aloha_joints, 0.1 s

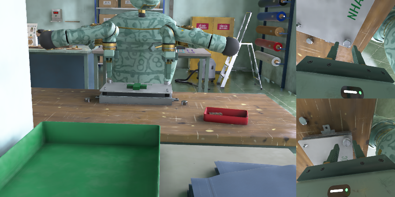R joints 99 41 -77 139 -129 124 138, 354 -138 102, -1 0 -100, -99 -13 1, 42. L joints 96 41 -74 140 139 -127 -119, 354 143 102, 1 0 -100, -99 -14 -1, 42. Torso joints 203. Base. Camera 1954 113 377, -97 -4 -24, -4 100 2
[1.677, 0.718, -1.288, 2.437, 2.417, -2.221, -2.072, 0.38, 1.722, 0.707, -1.336, 2.419, -2.246, 2.163, 2.401, 0.38, 0.203, 0.000, 0.000, 0.000]

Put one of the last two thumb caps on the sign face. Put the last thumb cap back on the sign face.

[1.750, 0.771, -1.344, 2.364, 2.399, -2.157, -1.729, 0.38, 1.821, 0.765, -1.422, 2.336, -2.168, 2.072, 1.841, 0.38, 0.203, 0.000, 0.000, 0.000]
